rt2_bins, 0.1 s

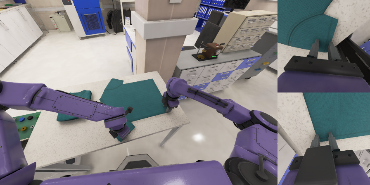R 419 -215 14, 0 0 -100, 98 18 0, 32. L 285 68 15, 0 0 -100, -74 -67 0, 32. Base. Head -5 50. Camera 126 -7 542, 64 -6 -76, -9 -100 0

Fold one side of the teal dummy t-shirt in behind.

0 130 129 128 128 128 128 195 129 129 127 128 128 128 194 128 128 128 128 128
